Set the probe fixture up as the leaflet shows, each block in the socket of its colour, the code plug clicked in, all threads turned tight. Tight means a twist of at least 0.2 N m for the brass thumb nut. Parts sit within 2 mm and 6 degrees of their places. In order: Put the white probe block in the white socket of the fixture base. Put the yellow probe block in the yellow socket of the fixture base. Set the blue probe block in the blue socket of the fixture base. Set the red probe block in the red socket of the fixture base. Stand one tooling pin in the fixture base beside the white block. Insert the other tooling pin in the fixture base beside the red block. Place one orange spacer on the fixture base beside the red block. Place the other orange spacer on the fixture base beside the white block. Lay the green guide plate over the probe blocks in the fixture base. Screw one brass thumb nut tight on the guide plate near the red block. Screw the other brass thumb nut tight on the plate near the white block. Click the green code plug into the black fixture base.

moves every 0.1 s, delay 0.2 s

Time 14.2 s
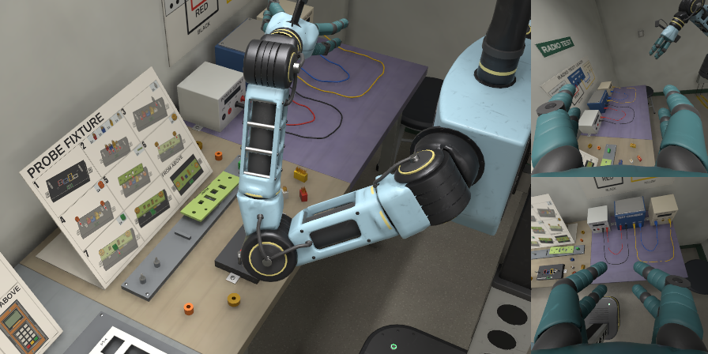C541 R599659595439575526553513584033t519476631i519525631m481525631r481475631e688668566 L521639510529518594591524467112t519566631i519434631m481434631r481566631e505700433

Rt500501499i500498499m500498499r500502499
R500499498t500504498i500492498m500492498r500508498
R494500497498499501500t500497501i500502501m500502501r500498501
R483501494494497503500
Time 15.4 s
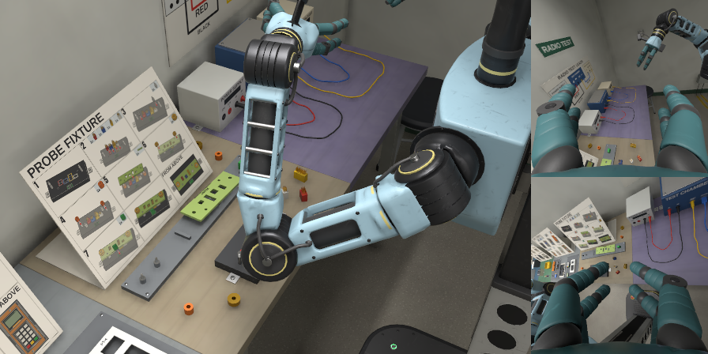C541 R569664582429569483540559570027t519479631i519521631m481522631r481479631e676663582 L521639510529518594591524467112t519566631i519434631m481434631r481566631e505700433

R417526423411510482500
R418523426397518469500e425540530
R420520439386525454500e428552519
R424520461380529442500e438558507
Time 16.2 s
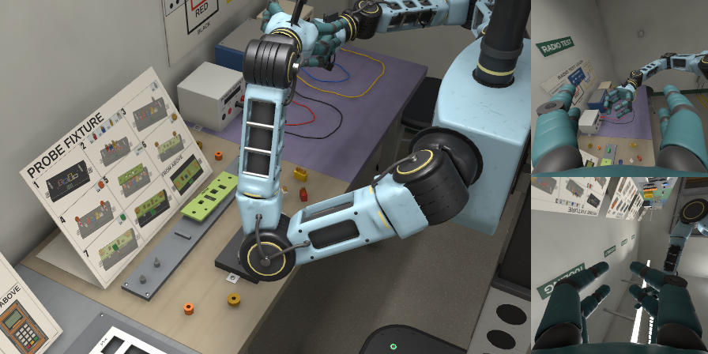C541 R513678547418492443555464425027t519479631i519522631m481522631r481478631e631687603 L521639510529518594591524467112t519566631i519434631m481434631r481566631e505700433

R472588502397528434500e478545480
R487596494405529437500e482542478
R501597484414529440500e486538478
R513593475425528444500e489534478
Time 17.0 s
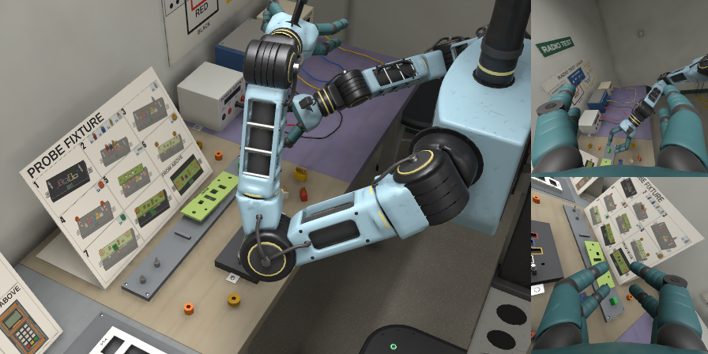C541 R506733541414547479458460582027t519479631i519522631m481522631r481478631e620712590 L521639510529518594591524467112t519566631i519434631m481434631r481566631e505700433

R520529480480511477500
R513516487488507486500
R507507493494503493500
hold
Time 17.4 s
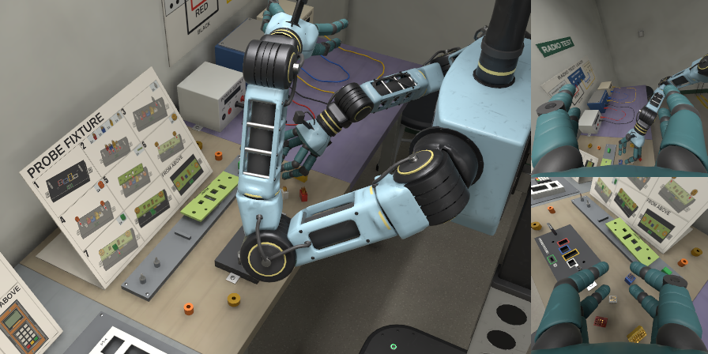C541 R512745534426562475465495594027t519479631i519522631m481522631r481478631e619715587 L521639510529518594591524467112t519566631i519434631m481434631r481566631e505700433

hold
hold
hold
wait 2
R501500501
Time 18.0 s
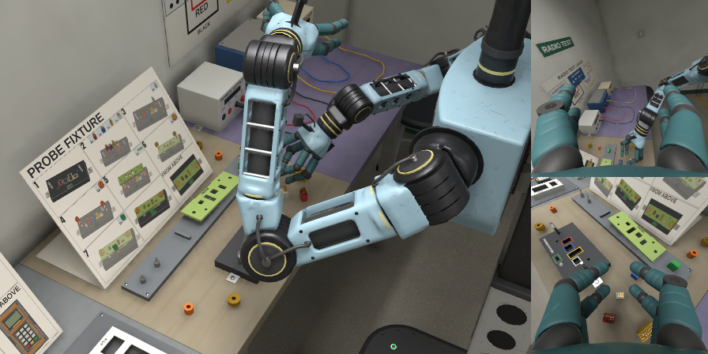C541 R513746533428564474466500594027t519479631i519522631m481522631r481478631e619716586 L521639510529518594591524467112t519566631i519434631m481434631r481566631e505700433

hold
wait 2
R502507500499500504500
R503514500497500508500
R503519500497500509500
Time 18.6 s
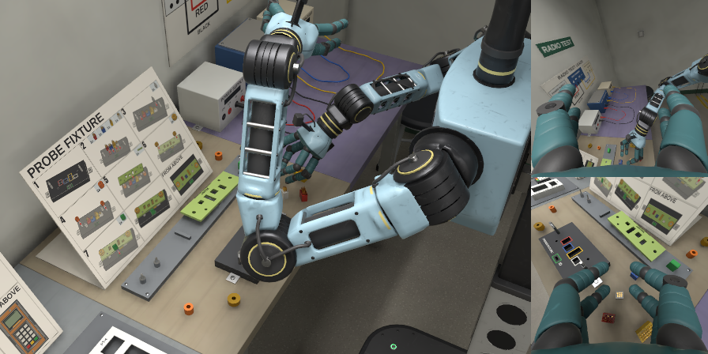C541 R513746533428564474466500594027t519479631i519522631m481522631r481478631e619716586 L521639510529518594591524467112t519566631i519434631m481434631r481566631e505700433

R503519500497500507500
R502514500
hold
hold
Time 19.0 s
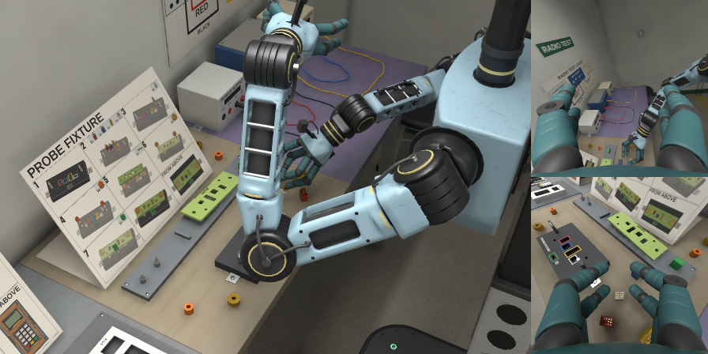C541 R514751533423558473466500594027t519479631i519522631m481522631r481478631e624718585 L521639510529518594591524467112t519566631i519434631m481434631r481566631e505700433

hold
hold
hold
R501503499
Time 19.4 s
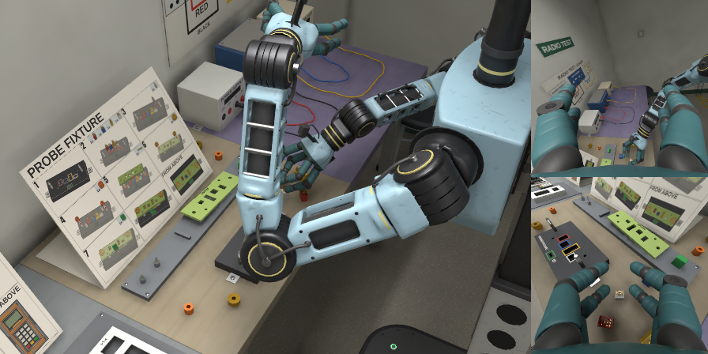C541 R514753533422556472466500594027t519479631i519522631m481522631r481478631e625719584 L521639510529518594591524467112t519566631i519434631m481434631r481566631e505700433

R501507499
R501512499
R501515499
R501515499
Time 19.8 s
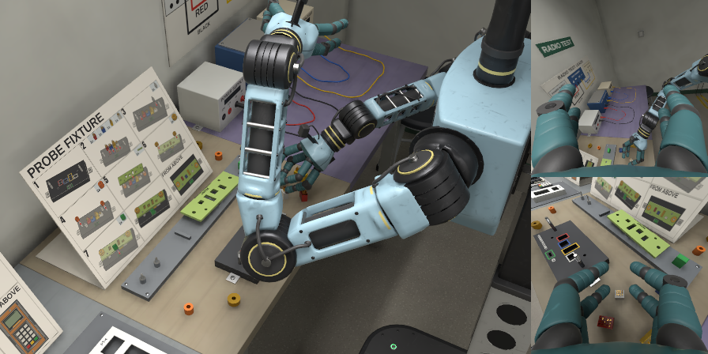C541 R514754533422556472466500594027t519479631i519522631m481522631r481478631e625719584 L521639510529518594591524467112t519566631i519434631m481434631r481566631e505700433

R501513500
R501508500
hold
hold
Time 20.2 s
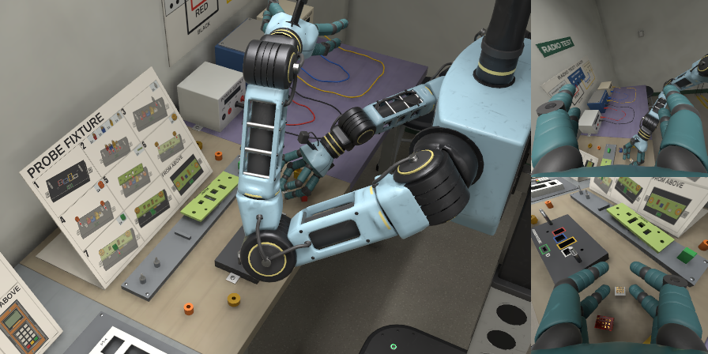C541 R514759533422556472466500594027t519479631i519522631m481522631r481478631e625720582 L521639510529518594591524467112t519566631i519434631m481434631r481566631e505700433

hold
hold
Rm500490500r500510500
Rm500484495r500516495
Rm500484494r500516494
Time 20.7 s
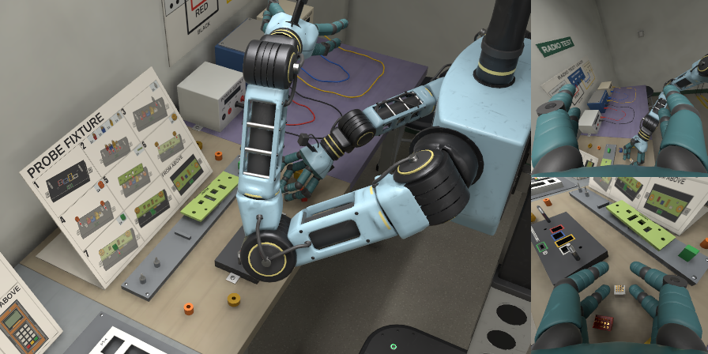C541 R514760533422556472466500594027t519479631i519522631m481522631r481479631e625720582 L521639510529518594591524467112t519566631i519434631m481434631r481566631e505700433

Rm500485493r500515493
R501500500m500485493r500515493
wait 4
Re496495506
R501499499e490487514
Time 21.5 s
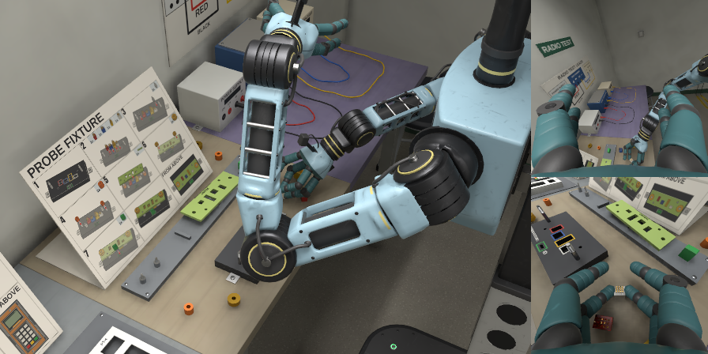C541 R514760533422556472466500594027t519479631i519522631m481514629r481487629e625720582 L521639510529518594591524467112t519566631i519434631m481434631r481566631e505700433

Re484479520
Re480474522
Re479472522
R501496500500501500500e481475518
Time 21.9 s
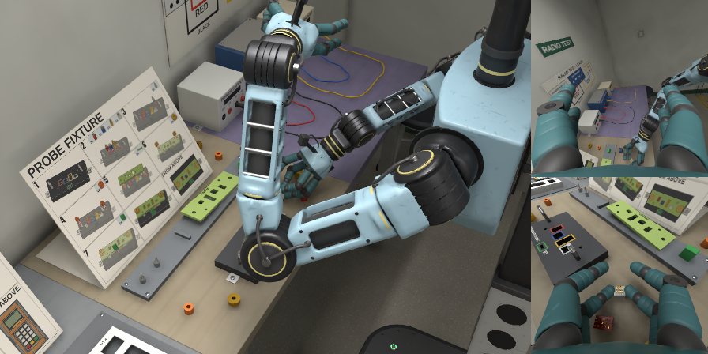C541 R514760533422556472467500594027t519479631i519522631m481514629r481487629e623717585 L521639510529518594591524467112t519566631i519434631m481434631r481566631e505700433

R502489499500503500500e488483512
R504481493500506500500e494495503
R508475482500512500500e497509492
R511473469500518500500
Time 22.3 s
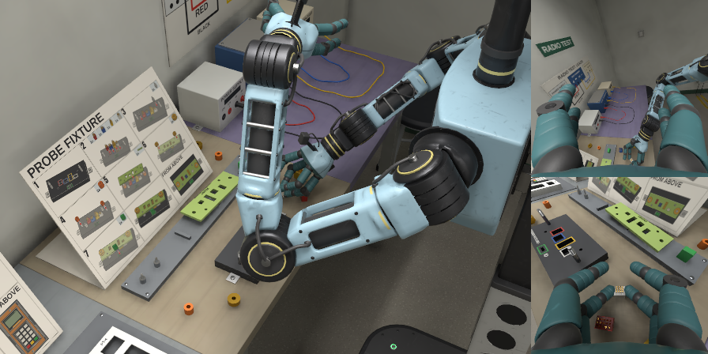C541 R514757533421556475469500595027t519479631i519522631m481514629r481487629e617710591 L521639510529518594591524467112t519566631i519434631m481434631r481566631e505700433

R513476456500526500500
R509480450500532500500
R499485450500536501500
R487490455499537501500
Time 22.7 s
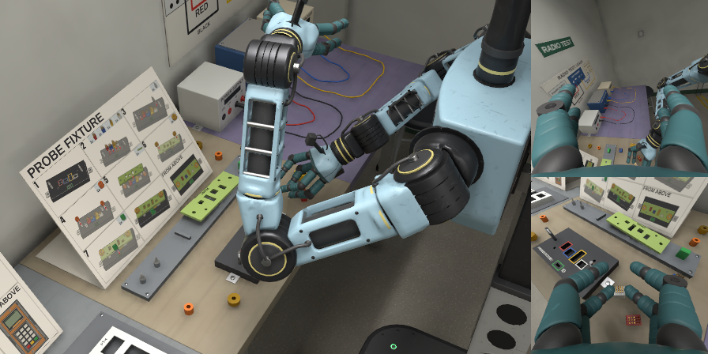C541 R517750521418557494493500600027t519478631i519522631m481514629r481487629e614720581 L521639510529518594591524467112t519566631i519434631m481434631r481566631e506700433

R475494462499535500500
R470499467500532500500
R470505471500527500500
R476511476500521500500
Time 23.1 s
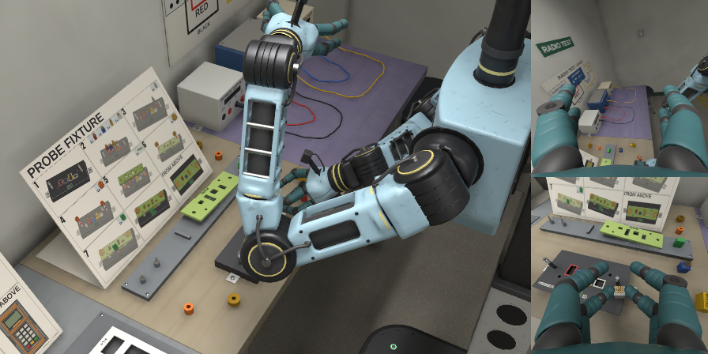C541 R510748509421556525531500595027t519478631i519522631m481514629r481487629e601731553 L521639510529518594591524467112t519566631i519434631m481434631r481566631e505700433

R486515484500513500500e480495465
R495515491500507500500e487495485
R499510497
R501505499
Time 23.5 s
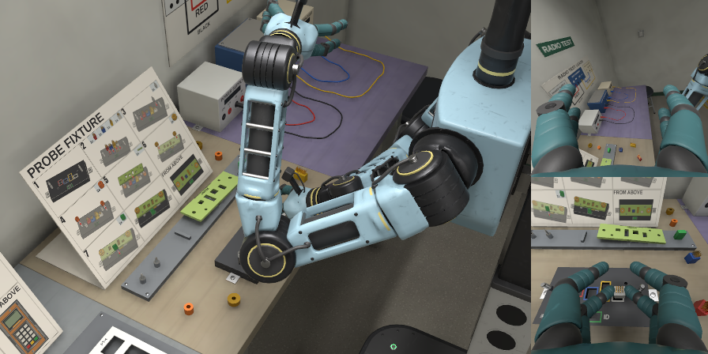C541 R504752503427556540548500588027t519478631i519522631m481514629r481487629e593730539 L521639510529518594591524467112t519566631i519434631m481434631r481566631e505700433

R501502500
hold
hold
R501500500
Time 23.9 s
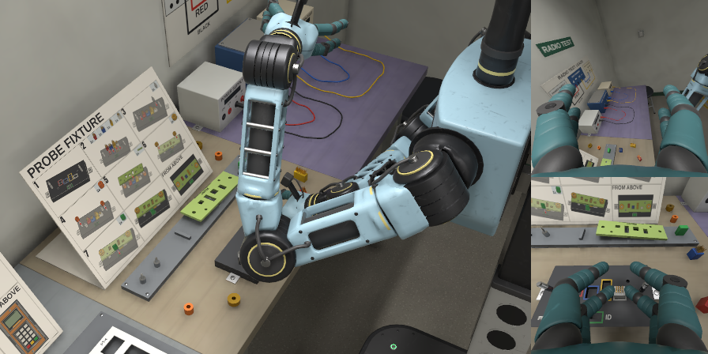C541 R504753503428556540549500587027t519478631i519522631m481514629r481487629e593729539 L521639510529518594591524467112t519566631i519434631m481434631r481566631e505700433

R500501501499500499500
R500502501
hold
R501501500
hold
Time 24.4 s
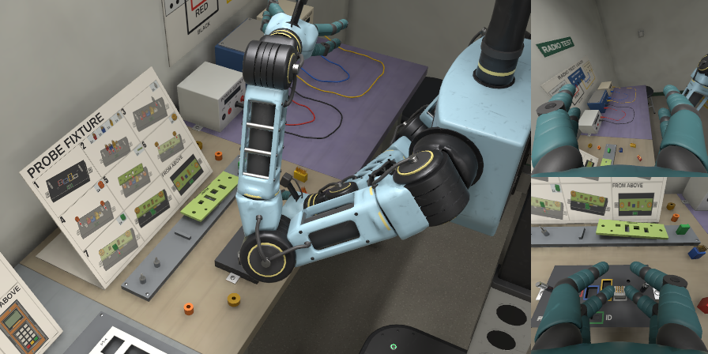C541 R503754503428557540549500587027t519478631i519522631m481514629r481487629e593729539 L521639510529518594591524467112t519566631i519434631m481434631r481566631e505700433

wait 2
R502500501
R502501501
R502502501
R502503501
R501503501
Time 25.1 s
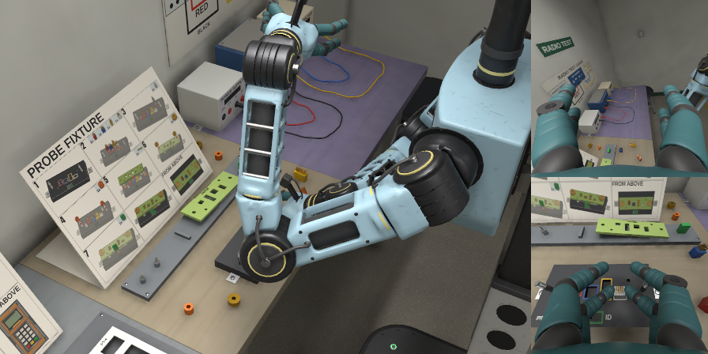C541 R504755503428557540549500587027t519478631i519522631m481514629r481487629e593729539 L521639510529518594591524467112t519566631i519434631m481434631r481566631e505700433

R501504500
R501505500
R501505500
hold
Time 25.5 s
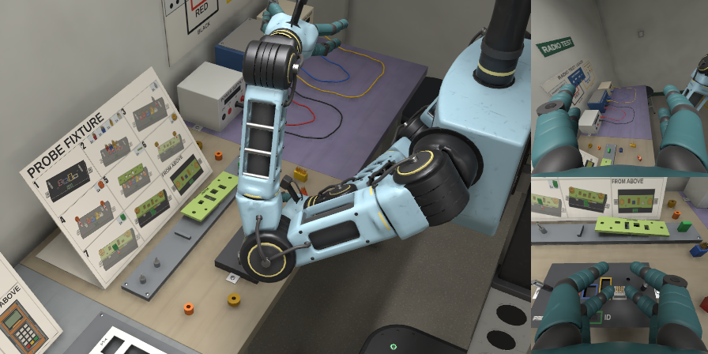C541 R504756503428557540549500587027t519478631i519522631m481514629r481487629e593730539 L521639510529518594591524467112t519566631i519434631m481434631r481566631e505700433

hold
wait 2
Rm500507500r500493500
Rm500508499r500492499
hold
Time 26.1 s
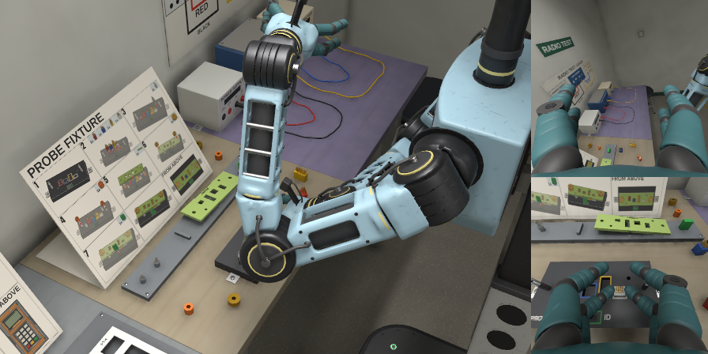C541 R504757503428557540549500587027t519478631i519522631m481514629r481487629e593730539 L521639510529518594591524467112t519566631i519434631m481434631r481566631e505700433

Rm500505500r500495500
Rm500500502r500500502
Rm500498502r500502502
Rm500497502r500503502
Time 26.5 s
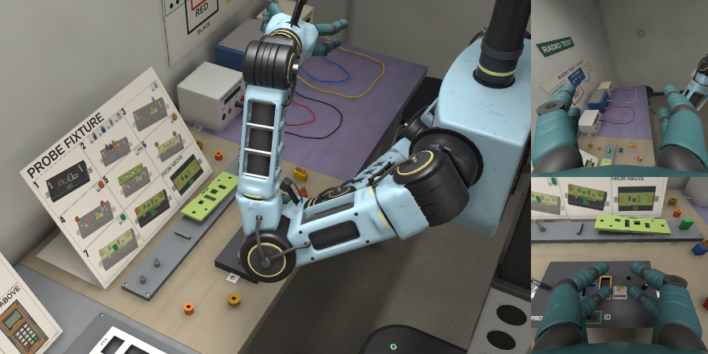C541 R504757503428557540549500587027t519478631i519522631m481521629r481479629e593730539 L521639510529518594591524467112t519566631i519434631m481434631r481566631e505700433

Rm500496502
Rm500494502
Rm500493501
Rm500493500
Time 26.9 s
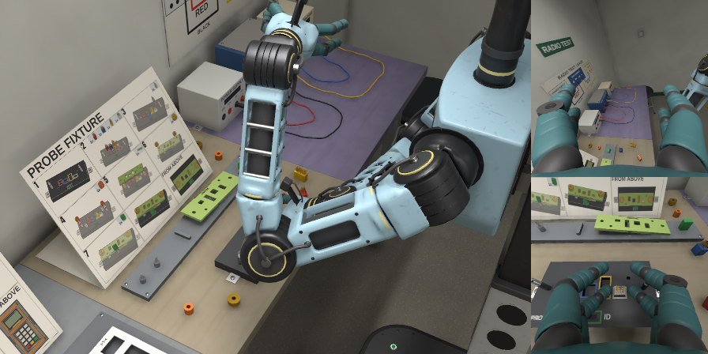C541 R504757503428557540549500587027t519478631i519522631m481518632r481482631e593730539 L521639510529518594591524467112t519566631i519434631m481434631r481566631e505700433

Rm500495499
Rm500498498
R501501500m500504498
Rr500499500
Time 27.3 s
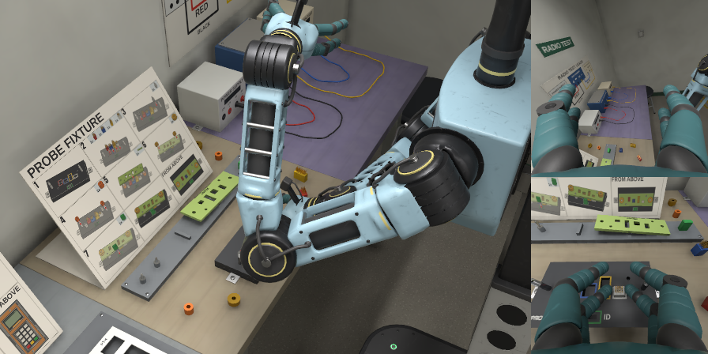C541 R504757503428557540549500587027t519478631i519522631m481515632r481482631e593730539 L521639510529518594591524467112t519566631i519434631m481434631r481566631e505700433

Rm500506500
Rm500507502
Rm500505503r500499500
Rm500500502
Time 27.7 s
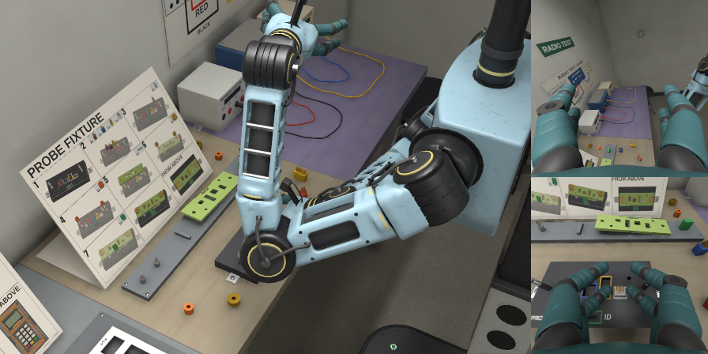C541 R504757503428557540549500587027t519478631i519522631m481518630r481481631e593730539 L521639510529518594591524467112t519566631i519434631m481434631r481566631e505700433

Rm500497502
Rm500495502
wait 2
Rm500498500
Rm500501499
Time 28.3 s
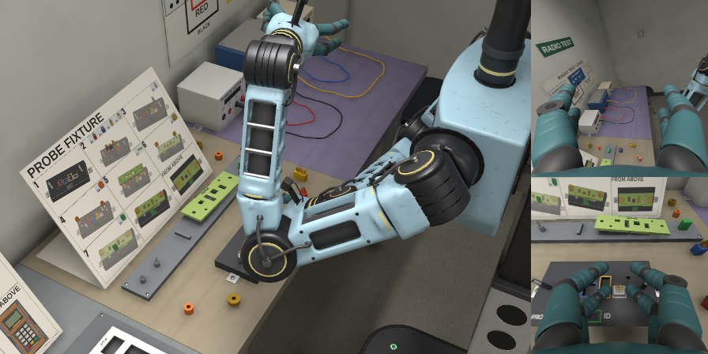C541 R504757503428557540549500587027t519478631i519522631m481516633r481480631e593730539 L521639510529518594591524467112t519566631i519434631m481434631r481566631e505700433

Rm500504498
Rm500507498
Rm500507498
R502499501m500507499
R502491501m500506501
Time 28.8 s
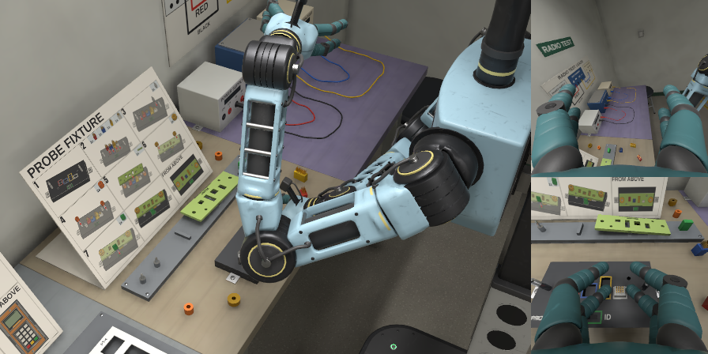C541 R504757503428557540549500587027t519478631i519522631m481518631r481480631e593730538 L521639510529518594591524467112t519566631i519434631m481434631r481566631e505700433

R502482502500499501500m500501502
R504471506500494501500m500498502e506502511
R507466514500487500500m500496500e513505524
R511469526500479500500e523504546
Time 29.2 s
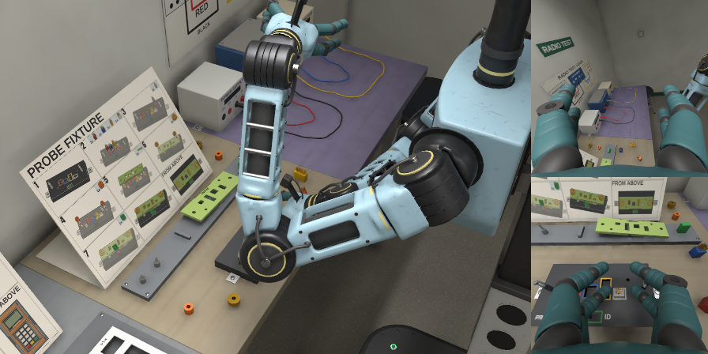C541 R504754503428557539548500588027t519478631i519522631m481523632r481480631e593730539 L521639510529518594591524467112t519566631i519434631m481434631r481566631e505700433

R515477536500472500500m500498499e530499566
R517485542501468501500e536490579
R519491542501465501500e539480583
R519494541501464501500e539468582
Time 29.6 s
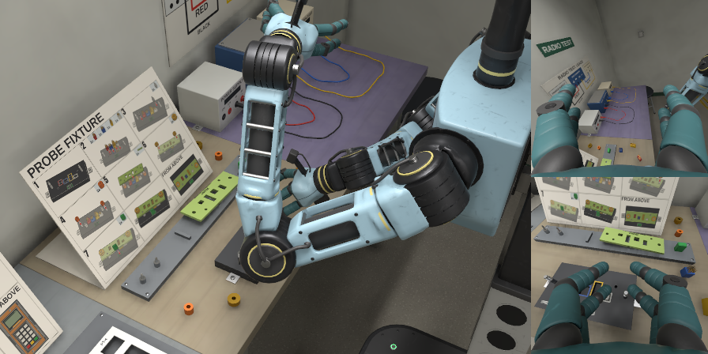C541 R507745511421558521526501596027t519478631i519522631m481519631r481480631e600731551 L521639510529518594591524467112t519566631i519434631m481434631r481566631e505700433

R519496539500463500500m500501500e538457578
R518497538500463500500e535447573
R518498538499463500500e529438565
R519499539499464499500e523431557
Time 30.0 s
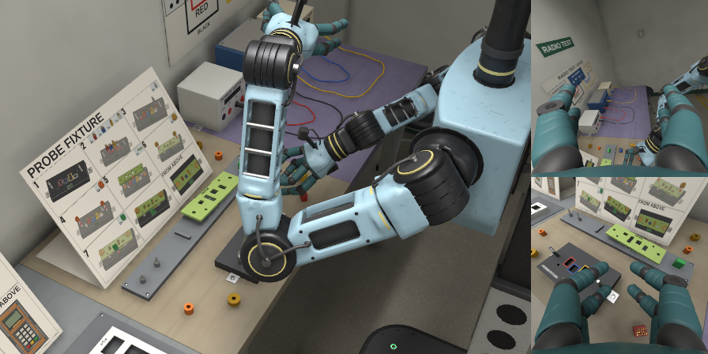C541 R513744524420558485481499598027t519478631i519522631m481520631r481480631e615719583 L521639510529518594591524467112t519566631i519434631m481434631r481566631e505700433

R519499541499465499500
R517500543499468500500
R513501545498472501500e509454521
R510505542498476501500e508479509
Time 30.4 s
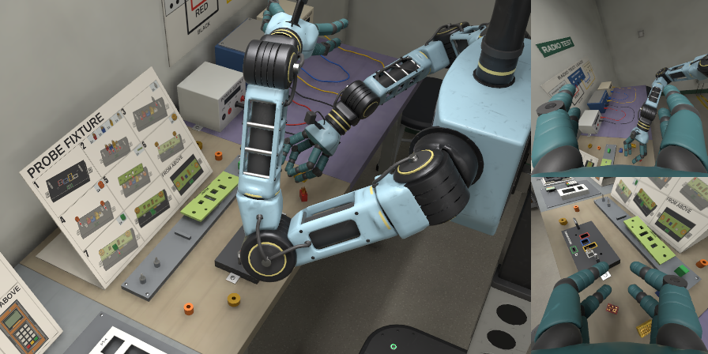C541 R520745533431559458447500585027t519478631i519522631m481520631r481480631e621703596 L521639510529518594591524467112t519566631i519434631m481434631r481566631e505700433

R509511535498477501500
R508517524498481502500
R506521514499486502500
R503517506499492501500
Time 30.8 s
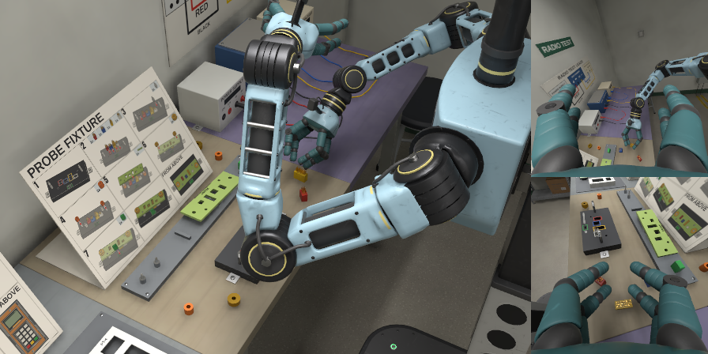C541 R524748546446559440426500567027t519478631i519522631m481520631r481480631e624692601 L521639510529518594591524467112t519566631i519434631m481434631r481566631e505700433

hold
R501504500
hold
hold
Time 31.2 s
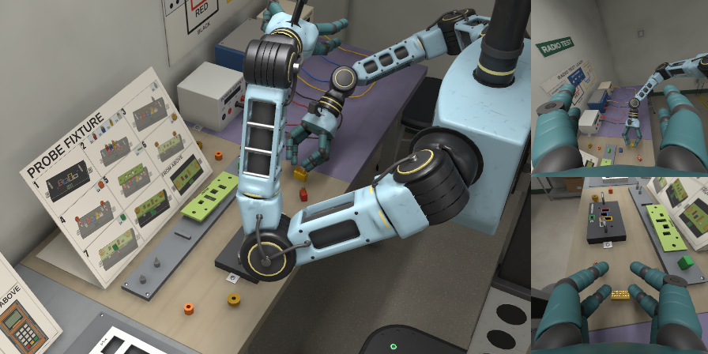C541 R525753548451557434420500560027t519478631i519522631m481520631r481480631e623696600 L521639510529518594591524467112t519566631i519434631m481434631r481566631e505700433

hold
R501504500t500492500i500508500m500509500r500490500
R500507500
R500508500
R500507500m500504500
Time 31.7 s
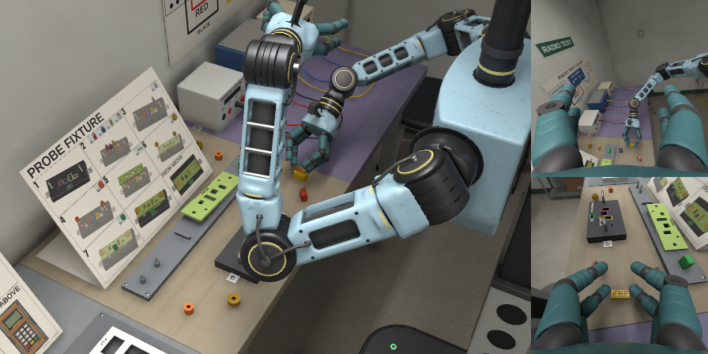C541 R525754548451557434420500560034t519475631i519525631m481523631r481477631e623696599 L521639510529518594591524467112t519566631i519434631m481434631r481566631e505700433

R501508500
R501510499
R501512499
R501511499
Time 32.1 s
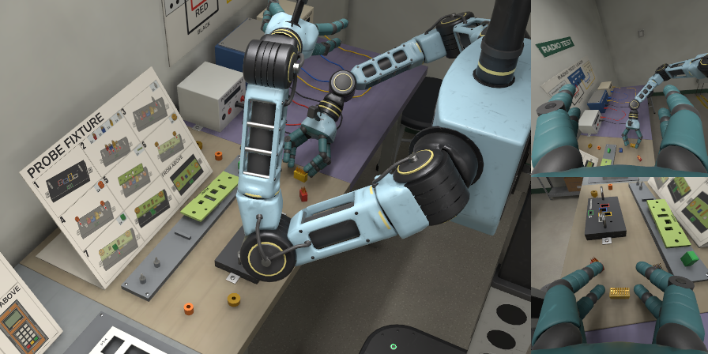C541 R525756549451557434420501560043t519471631i519529631m481529631r481471631e622698599 L521639510529518594591524467112t519566631i519434631m481434631r481566631e505700433

R501508500
hold
hold
hold
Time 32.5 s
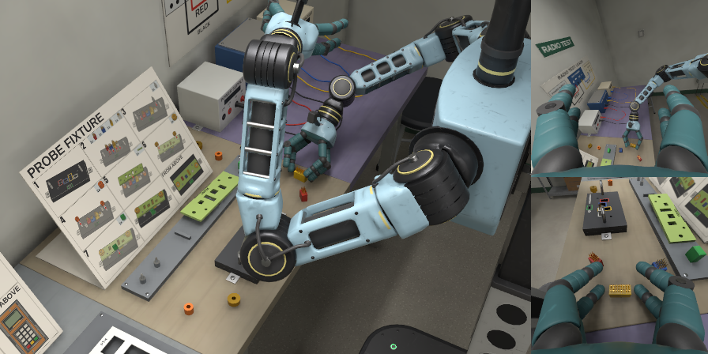C541 R525760549451557434420501560043t519471631i519530631m481529631r481470631e622700598 L521639510529518594591524467112t519566631i519434631m481434631r481566631e505700433

hold
Rm500491501r500509501
Rm500484496r500516496
Rm500484496r500516496
Rm500484495r500516495
Rm500484495r500516495
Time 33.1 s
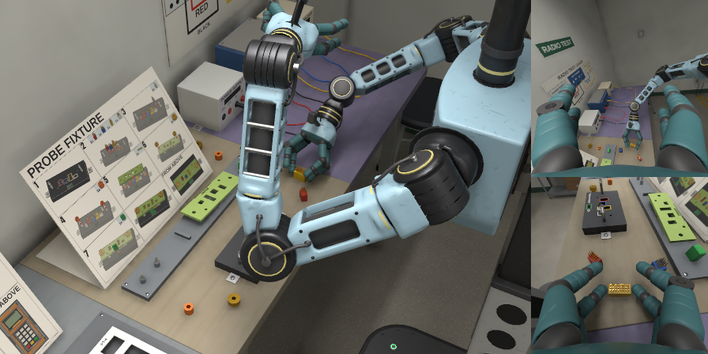C541 R525760549451557434420501560043t519471631i519530631m481523631r481477631e622700598 L521639510529518594591524467112t519566631i519434631m481434631r481566631e505700433

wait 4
R500491499
R500483498
R499472495501499500500
R497464489
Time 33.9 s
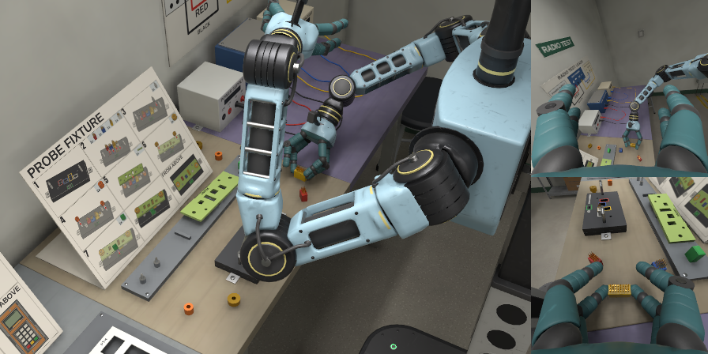C541 R525759549451557434420501560043t519471631i519530631m481521631r481478630e622699598 L521639510529518594591524467112t519566631i519434631m481434631r481566631e505700433

R490461477500498500500
R484462464500497500500e476490501
R478471450499496500500e463495496
R473481441499496500500
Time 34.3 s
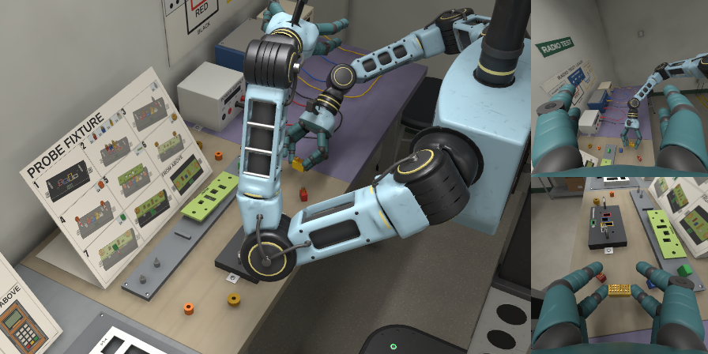C541 R523748544452558434419500559043t519471631i519530631m481521631r481478630e621695600 L521639510529518594591524467112t519566631i519434631m481434631r481566631e505700433

R471489436499496500500
R471493434500495501500
R471496434500495501500
R471499435500496501500e446505469
